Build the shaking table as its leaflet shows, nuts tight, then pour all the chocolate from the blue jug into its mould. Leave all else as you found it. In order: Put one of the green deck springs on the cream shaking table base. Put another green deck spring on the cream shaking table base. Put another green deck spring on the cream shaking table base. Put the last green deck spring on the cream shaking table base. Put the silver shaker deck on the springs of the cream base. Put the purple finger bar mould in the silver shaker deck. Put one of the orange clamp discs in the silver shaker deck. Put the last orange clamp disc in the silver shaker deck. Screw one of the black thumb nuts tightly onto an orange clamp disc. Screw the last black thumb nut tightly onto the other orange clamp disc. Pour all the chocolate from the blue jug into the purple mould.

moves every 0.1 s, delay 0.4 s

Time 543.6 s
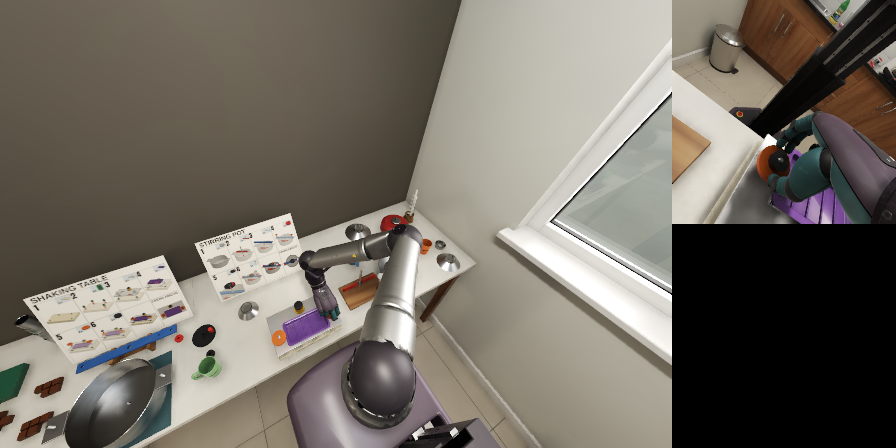C545 R495721347502600500551499414036t515521625i524572625m507572626r490541564l478540558e550625354

R500500499500505500500t500500499i500495500m500494500
R500500499500508500500i500494500m500499500
R500500499500516500500t500507498i499498499m500497498
R500500500500529501500t502521495i498493497m499491496r500500498l500501498
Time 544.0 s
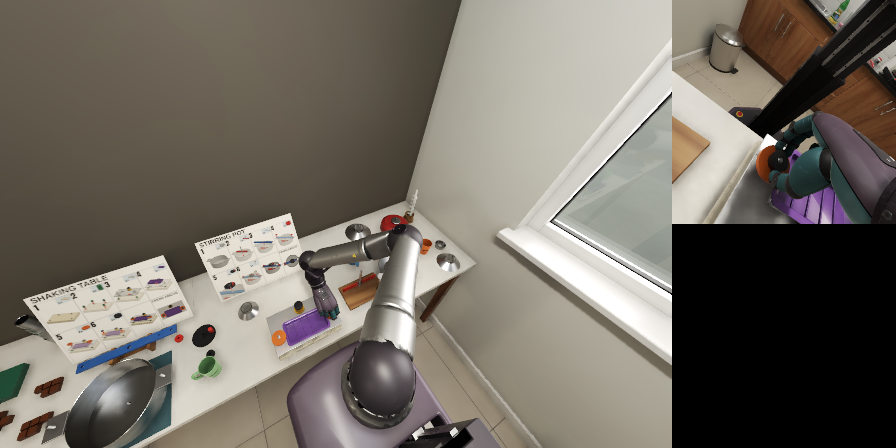C545 R495721347502600500551499414026t515526625i524567625m507566626r490540566l479539559e550625354

R500500500500541501500t503527492i498490496m499487495r500500497l500500497
R500499499500548501500t504527491i498488496m499486494l501500497e539508480
R500499499500550500500t506528490i498487496m499484493r500500497l501500497
R500499499500550500500t509531488i497486495m499482491r500500497e544508472
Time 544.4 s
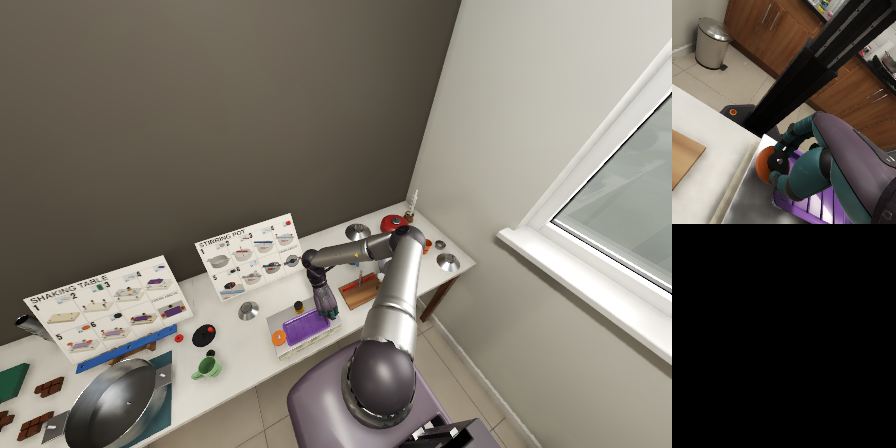C545 R495721347502600499539499408024t514526624i524564626m507564626r490540566l479539559e552626354

R499499499500543500500t511532487i497485495m499481491l500500498
R499499499500527500500t513532487r500500497l500500498
Rt515532487l500501498
hold
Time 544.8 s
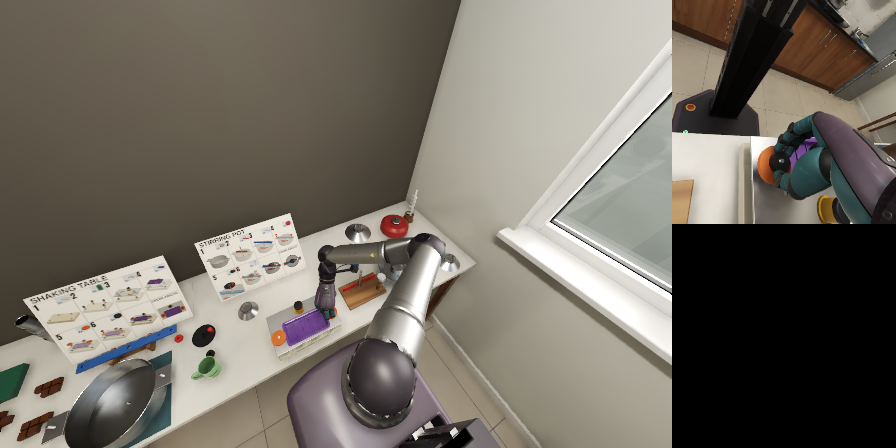C545 R495721347501600498477499403019t509529623i525562625m506565626r490540561l479539555e567628345

Rt517532487m498481491r500501498l500501498
hold
Rt510518495i497491497m499490496r500500499l500500499
Rt500502500i500499500m501500500r500499501l500500501
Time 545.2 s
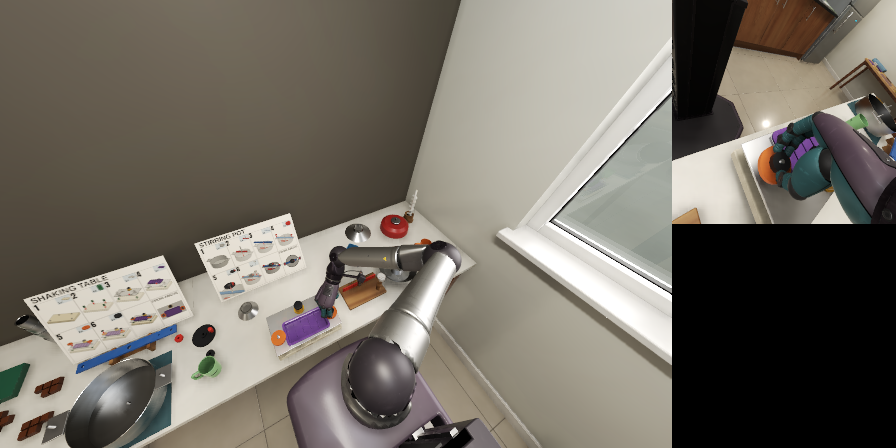C545 R495721347501600498455499411018t507530623i525562625m507564625r490540559l479540553e573629341

Rt499498500i500502500m501503501
Rt499497500i501504500m501505500
Rt502492500i500509500m500509500r500500502l500500502
Rt505492500i499509499m499509499r500500503l500500503
Rt506495501i498505500m499505500r500499504
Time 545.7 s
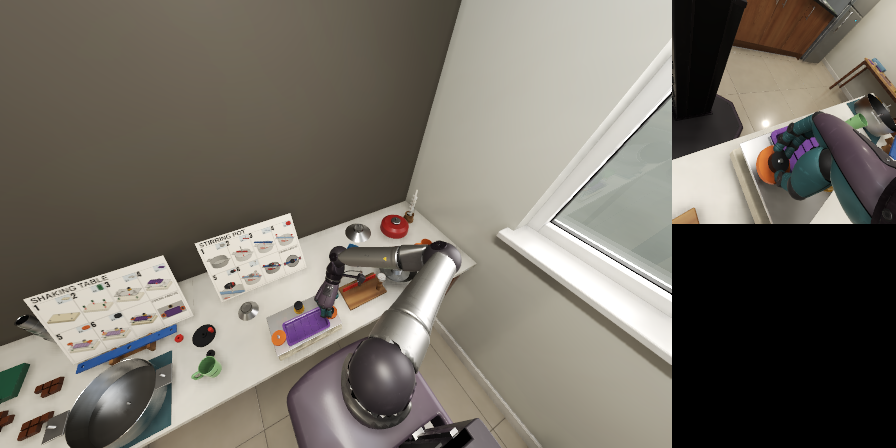C545 R494721347501600498455499411019t508529623i525563625m507563625r490540557l478540552e573629341

Rt505499501m499501500r500500502l500500503
Rm500499500r500500502
Rt502501500m500499500r500500502
Rl500500502
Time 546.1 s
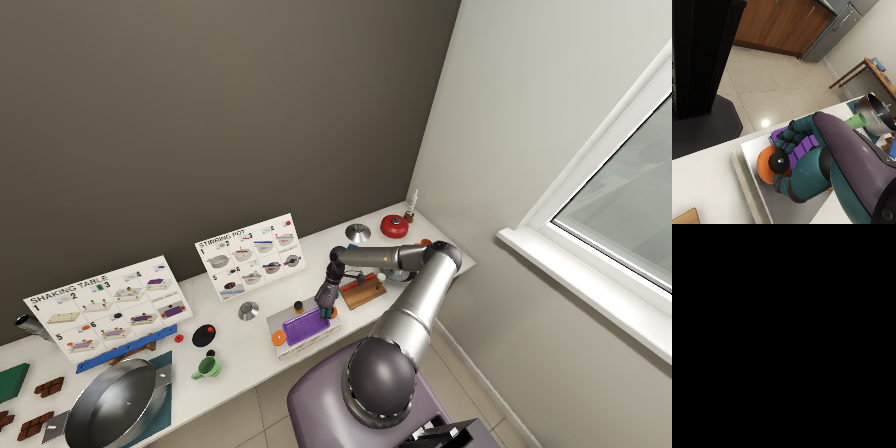C545 R494721347501600498455499411035t509522624i525571625m507572625r490540560l478540554e573629341

Rr500501503l501499503
hold
hold
R500499499500501500500t500505500i500495500m500495500
hold
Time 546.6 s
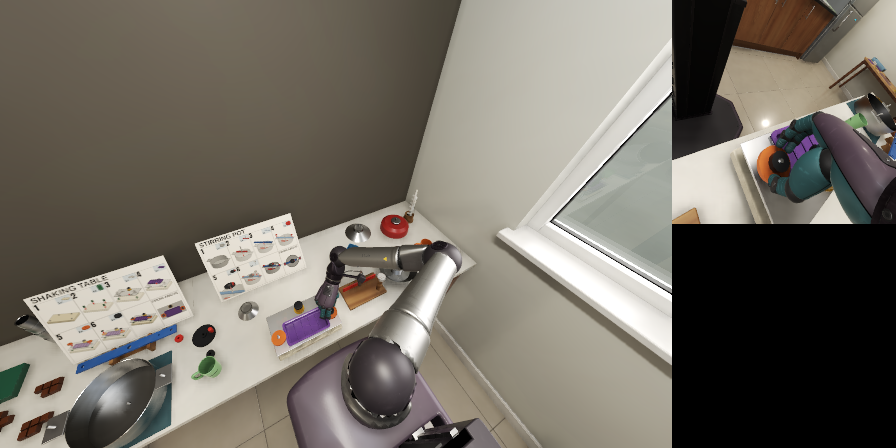C545 R494721347501600498455499411036t514521624i524572625m507573625r491539564l478540557e573629341

R500499499501503500500i500495500m500495500
R500500499501504500500t500504500i500495500m500495500
R500500499500506500500t500499500i500495500m500495500
R500499499500511500500i500495500m500495500
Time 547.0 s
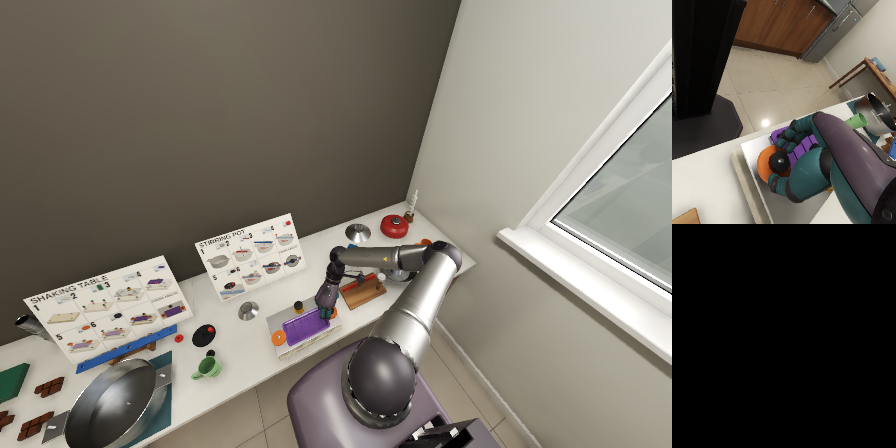C545 R494721347501600498454499411032t515523624i524570625m507570625r491540566l479539560e574629341

R500499499500524500500t501506499i499497499m500497499
R501500499500537500500t502521494i498493497m499493496r499500498l500500498
R501500499500546501500t504532489i498487495m499487493r499500497
R500499499501549501500t503525492i498489496m499487494l501500497e531491468
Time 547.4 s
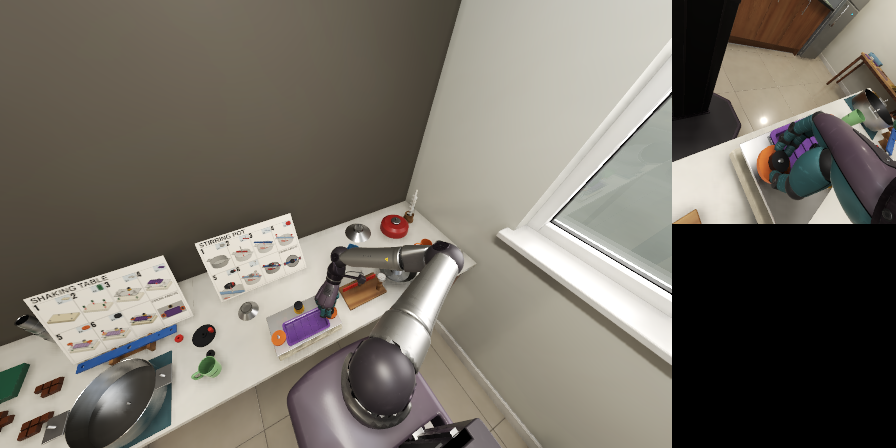C545 R494721347501600498450499414025t514525625i524565626m507565626r491540566l479539560e575629340

R499499500501550500500t506524492i498489496m499485494r500500497
R499498500501548500500t510527490i498489496m499483493r500500497l501501497
R499498501500534501500t514530489i497488496m499481492
Rt517530489r500500497l500500498
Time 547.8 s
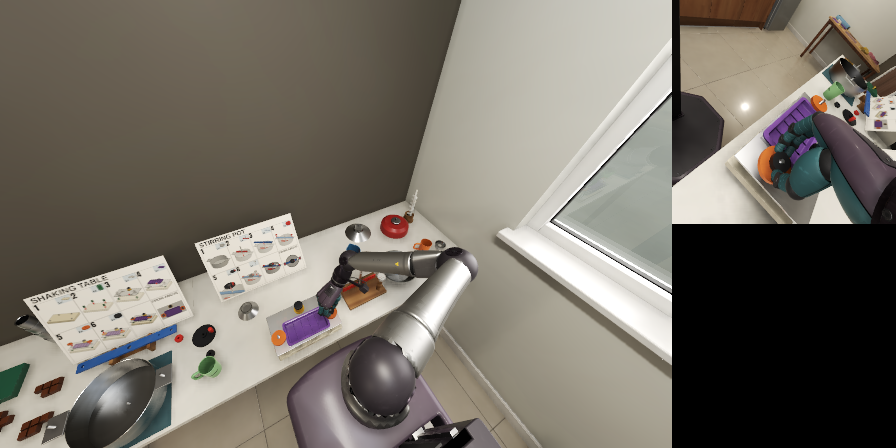C545 R495721347501600498423499437021t512528624i524563625m506565625r490540564l479539558e582628333

Rt519530488m498481491r500501497l500500498
Rl500500498
R499499501501501500500t520530488m499481491r500501498l500501498
hold
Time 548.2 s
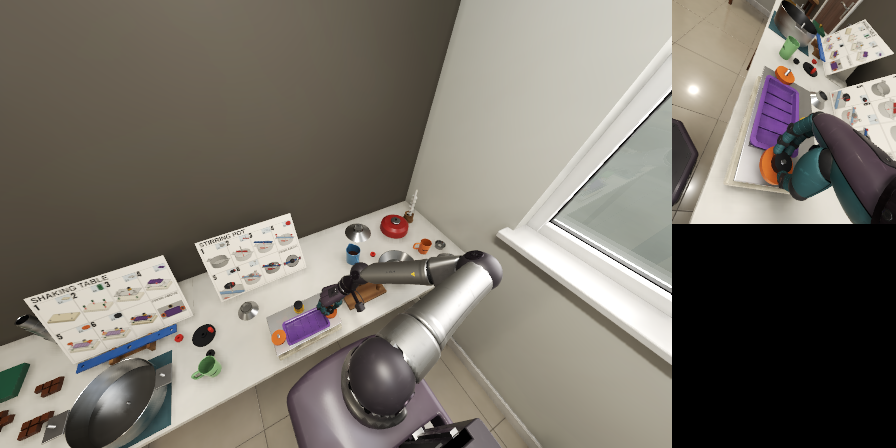C545 R495721347499600498401499488018t504530623i525559624m507566625r490540561l479540555e589620326

Rt521530488i497488495r500501498l500501498
Rt514523493i497491497m500486494r500501499
Rt506508498i499497499m500495498r500500501l500499500
Rt499499500i500501500m499501500l500499501
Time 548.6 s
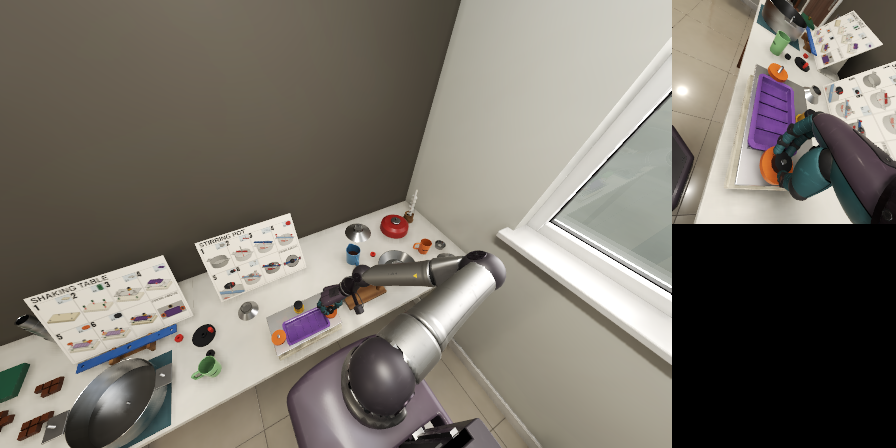C545 R495721347499600498400499490017t505530623i524560624m505565625r490541558l478540553e589620326

Rt500497500i500503500m499503500
Rt501495500i500506500m499505500
Rt506492501i499511500m500508500r500499503l500500503
Rt508493501i499511500m501504500r500499504
Rt508497501i499506501
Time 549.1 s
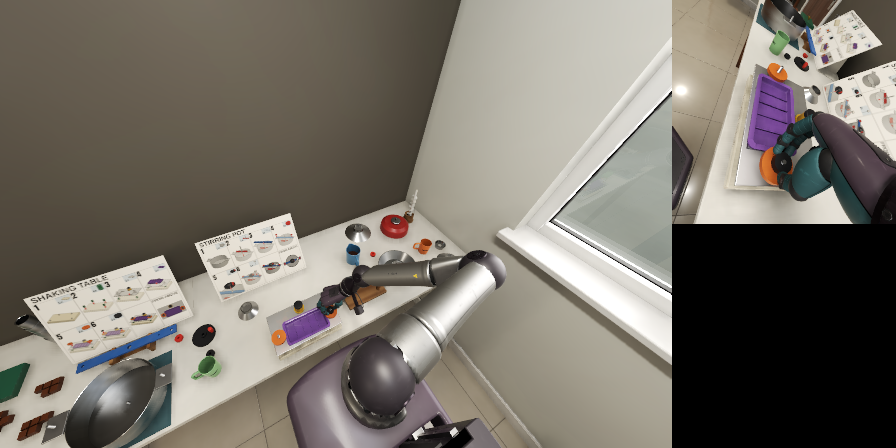C545 R494721347499600499400498491022t504527623i525562625m505567625r490541558l478540552e589620326

Rl501500502
Rr500500502
Rt501501500r500500502l500500502
Rt501500500r500500502l500500502
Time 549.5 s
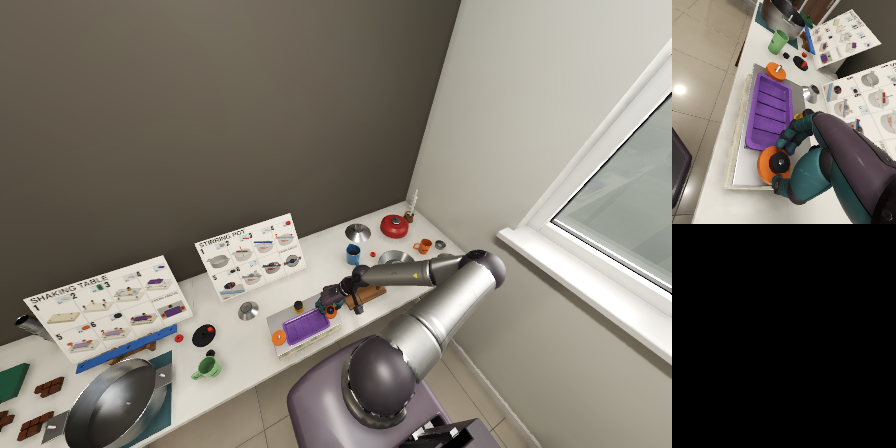C545 R494721347499600499400499491037t511520624i524572625m505573625r490540561l478540555e589620326

Rr500500502
Rr500500502
Rt501504500i500494500m500495500r500500502l501499502
R500499500
R501499500500501500500i500494500m500495500
R501500500500503500500t500503500i500494500m500495500
R500500500500504500500t500503500i500494500m500495500
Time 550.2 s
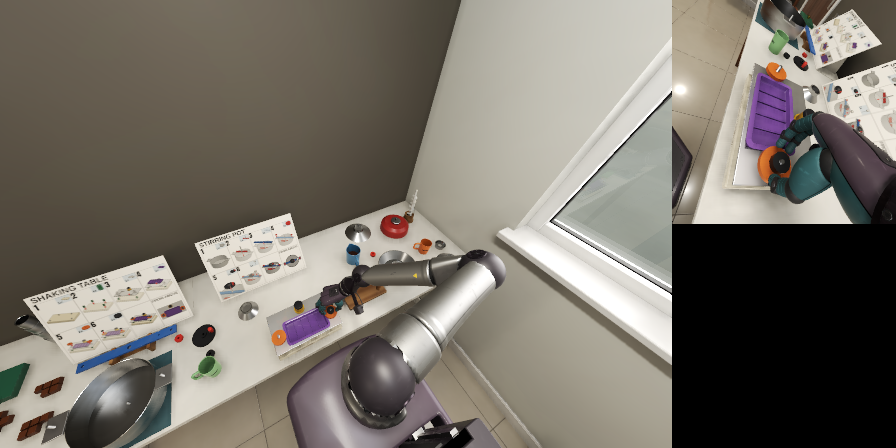C545 R494721347499600499400499491037t514521624i524572626m506573625r490540565l478540558e589620326

R500500499500507500500t500503500i500499500m500495500
R500500499500510500500t500500501i499497499m500499499
R501500499500515499500t501512497i498492497m500494497r500500498l500500499
R500501498500520499500t502525492i498486496m500488495r500500497l500500497
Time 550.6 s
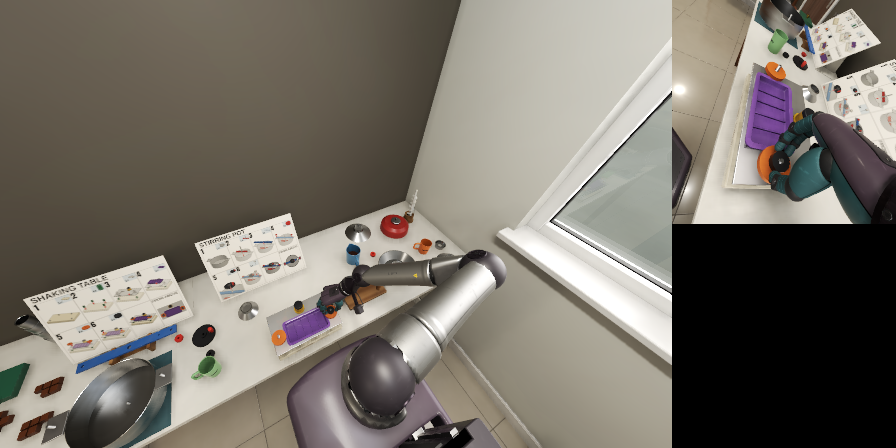C545 R495721347499600499400499492026t515525624i524565626m506567625r490540566l479539560e589619326

R499500497500524500500t503532487i497482494m499484493e429425549
R499499498500527501500t504530488i497483494r500500497l501500497e409426552
R500499500500534500500t507532487i497484494m499482492r500500497l501501498
R501498502501540499500l501501498
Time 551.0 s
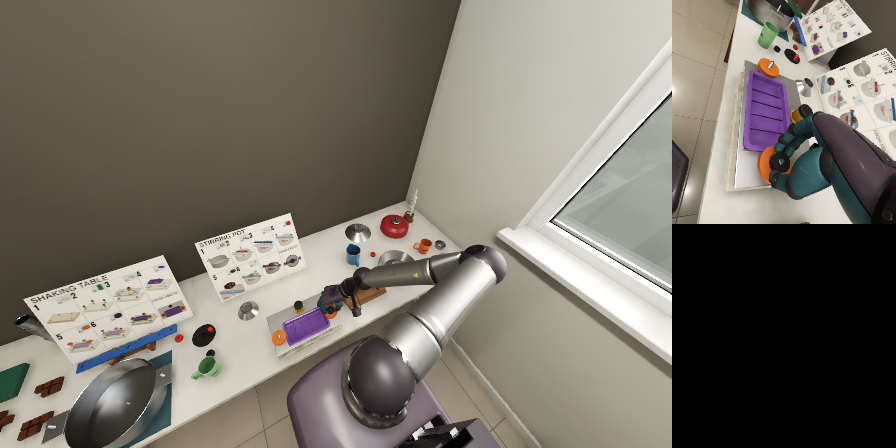C545 R495721347499600499400499504023t515526625i524563625m506565625r490540566l479539560e587615328

R502499503501546499500t512533487i498487495r500500497l500500498e432487526
R503499503501547498500t515533487m499481492l500500498
R504499502501536498500t519533487i498490496r500500497l500500498
R504499501
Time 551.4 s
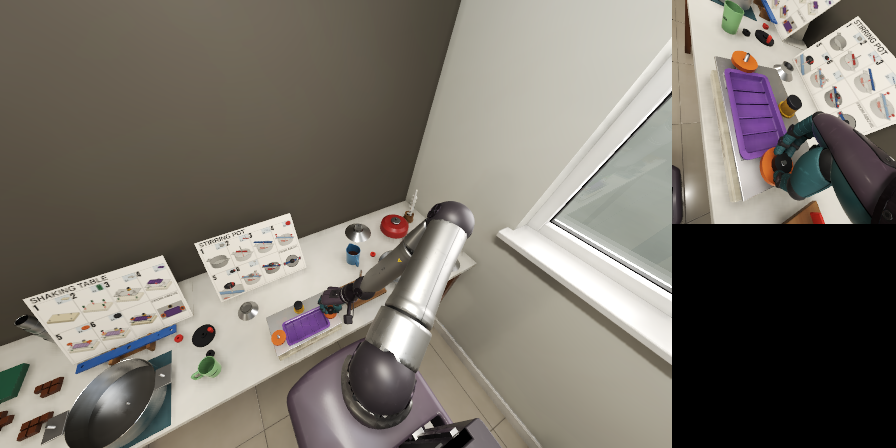C545 R494721346497600498406498534019t509528624i523558625m505565625r490540562l479539556e562592343

Rt523532487m500479491r500501498l500501498
hold
Rt524532487i497489495m500479490
Rt518526491i497491496m500482492r499501499
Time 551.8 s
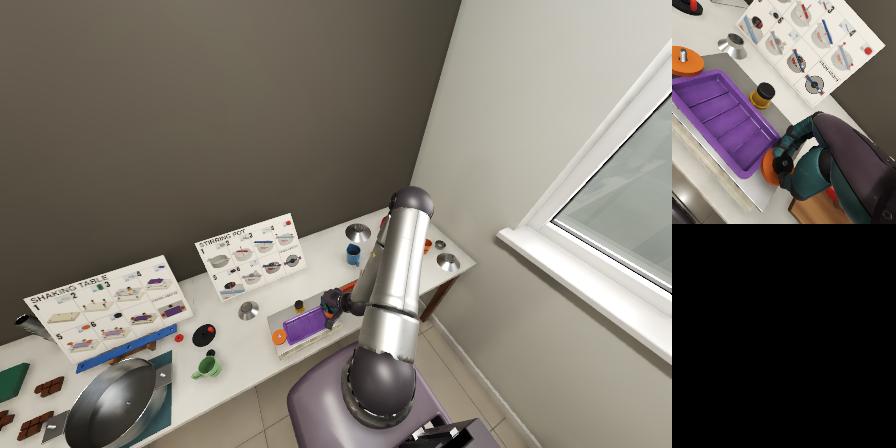C545 R494721347497600499434499575016t503530622i524555624m505566625r491540559l479540553e544590351

Rt508510499i498497499m500493498r499500500
Rt499499500i500501500m500501500r500500501
Rt500497500i500503500m499503500r501499501
Rt500495500i500505500m499504500
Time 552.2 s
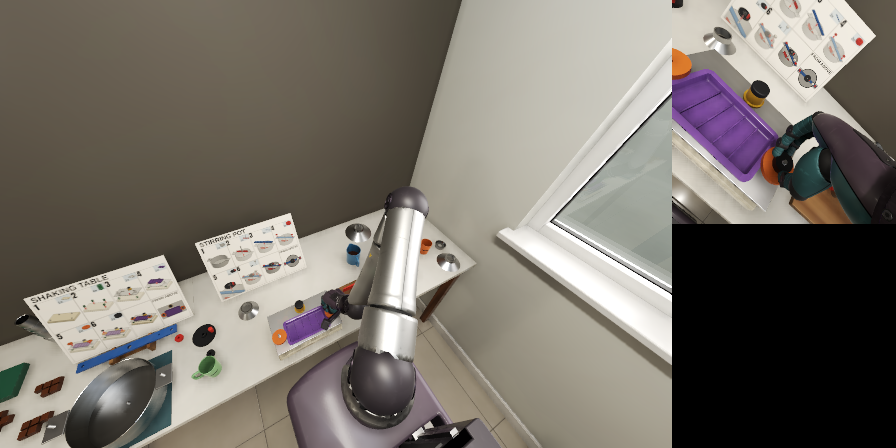C545 R494721347498600500438499579016t504530623i525556624m506566626r490541557l479541551e543590352

Rt506491501i499514500m500508499r500500502l500499502
Rt509493501i499517500m501507499r499499502l500498505
Rt509496501i499516500m501501499r499501505l500499504
Rt506500501i499505501r500500504
Rt504501501i499498501r500499503l500500502
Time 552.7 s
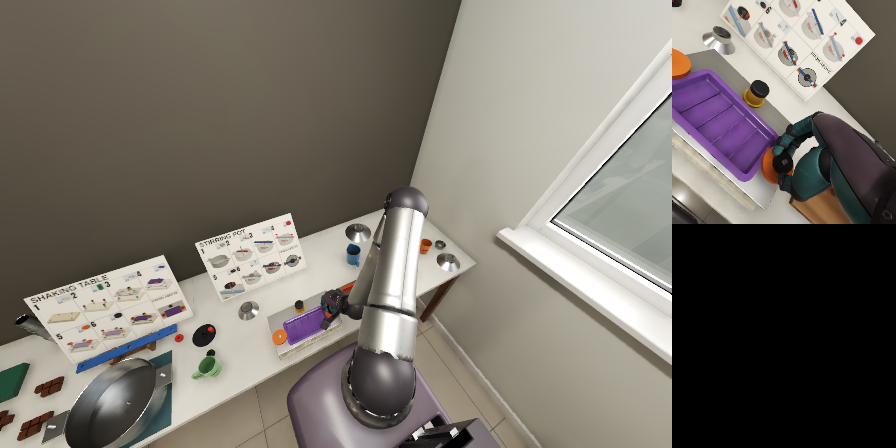C545 R495721347498600500439499579022t503527623i526559624m505570626r491540558l479541551e542590352

Rr500499503
hold
Rl501500502
Rr500501501
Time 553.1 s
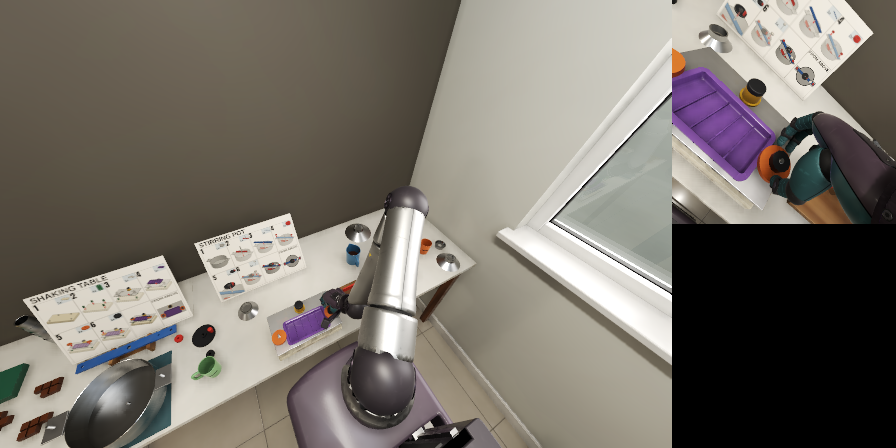C545 R495721347498600500440499580040t512521624i524577625m506574625r490541562l478540556e542590351

R500499499500499500500t500496500i500504500m501504500r500501501
R500492499500492500500l500500501
R500483499500482500500
R499473499500470501500m500501500
R500469499500463501500
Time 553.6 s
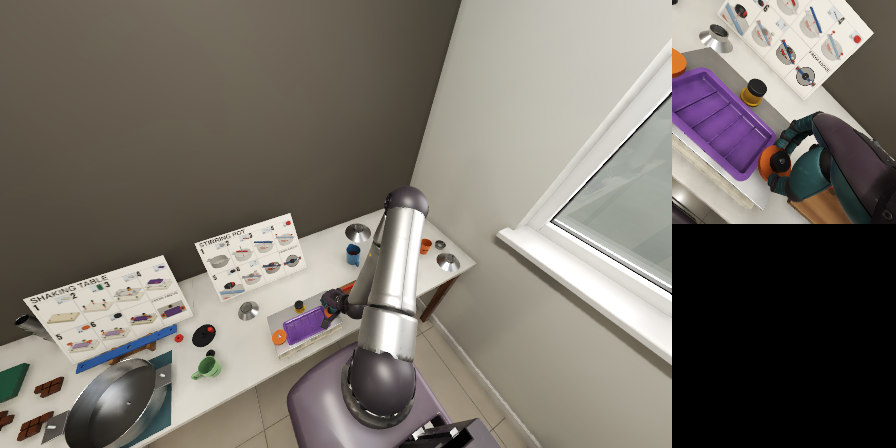C545 R495721347498600500439499580036t515521625i524572625m506573625r490540565l479539558e542590352

R501476499500464500500
R502486498500469499500
R500494498500473500500
R500498499500476500500e589557463
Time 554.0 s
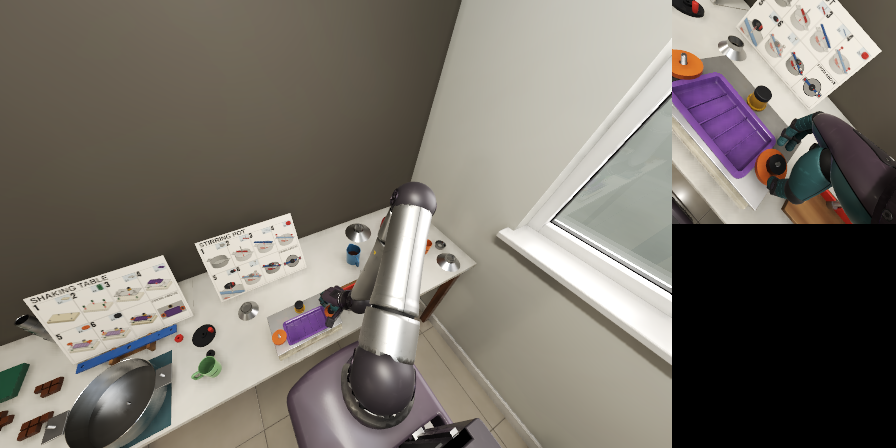C545 R494716347498600500426499567044t514518625i524576626m507577625r490540566l479539559e546583348

R502497502501477500500e593579454
R502496503502472500500
R499495501501461500500
R496495499500451501500
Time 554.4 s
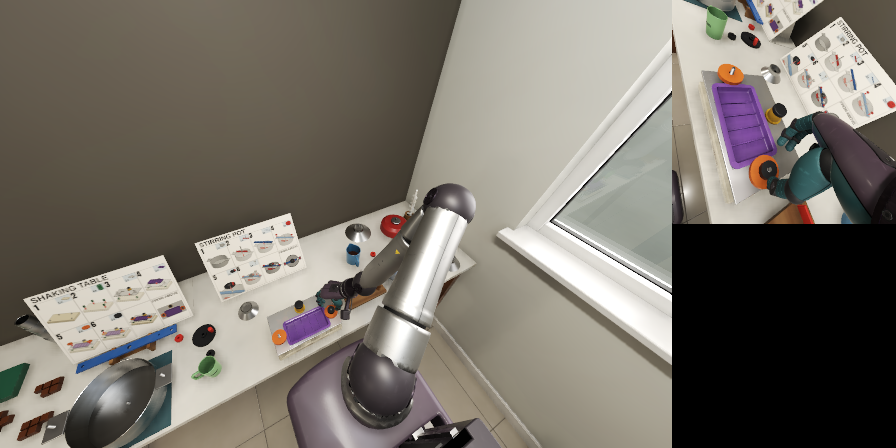C545 R494710346499600498406499533044t515518625i524576626m507577625r490540566l479539559e563581338

R495495498499443501500
R495496497499438500500e474535532
R495497496499435500500
R495497496499433499500
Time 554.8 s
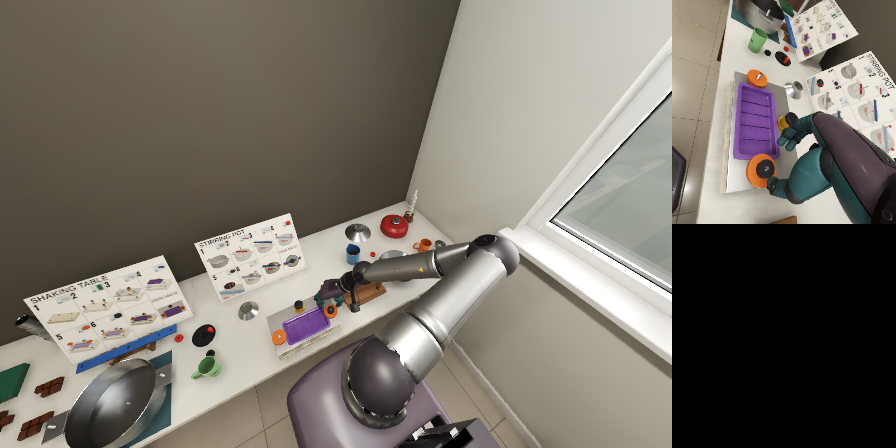C545 R494709348500600500400500492044t515518625i524576626m507577625r490540566l479539559e590614324

R495497497499433499500
R494497497500433499500
R495497497500433499500e439495540
R495496497500433499500e440492534
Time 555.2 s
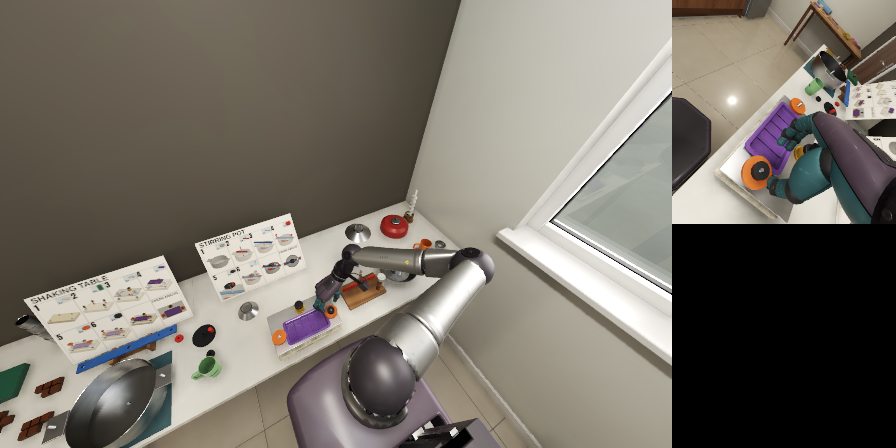C545 R493709347500600500424500434044t515518625i524576626m507577625r490540566l479539559e584623332

R495496497500433499500e443490529
R495496497501433499500e446487523
R496496497501433499500
R496496497501433499500
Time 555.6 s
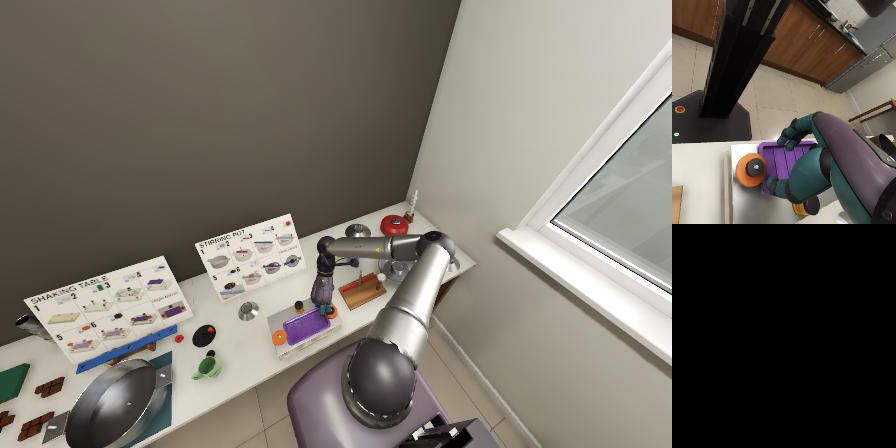C545 R491707346500600500505500400044t515518625i524576626m507577625r490540566l479539559e561622349

R496496497501434499500
R496496498501434499500e465480507
R496497498501434499500e471481504
R496496498500434499500e480478502
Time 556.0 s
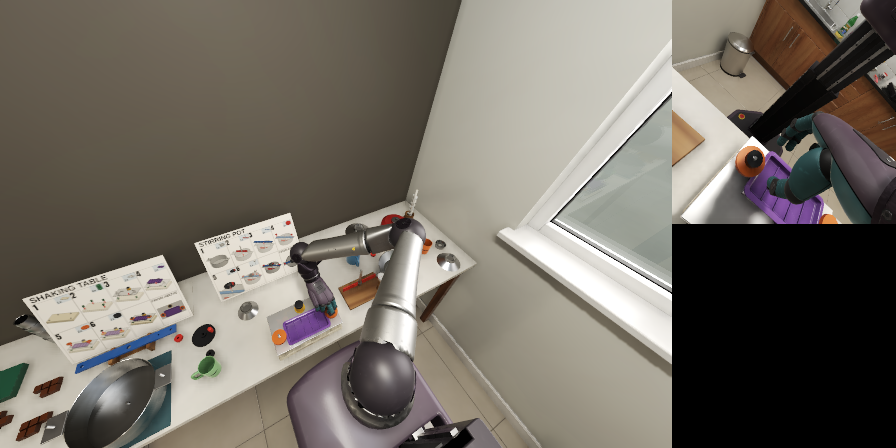C545 R490705346499600500568500427044t515518625i524576626m507577625r490540566l479539559e548618355

R497497497500434500500e484474498
R497496497500434500500
R497496497500434500500e501467494
R497496498500434500500e508466490
